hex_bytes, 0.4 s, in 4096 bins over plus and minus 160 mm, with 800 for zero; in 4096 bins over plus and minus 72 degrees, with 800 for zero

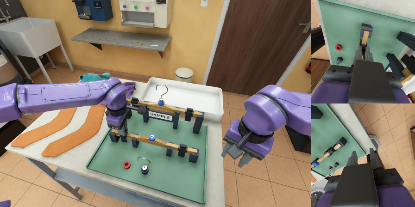R 234 427 215, 0 100 0, 77 0 -63, 39. L -135 510 370, 0 100 0, 27 0 96, 11. Base. Camera 606, 0 69 72, 100 0 0

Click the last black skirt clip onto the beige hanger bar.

80080080080080080096280180382A801806800B9B800800800
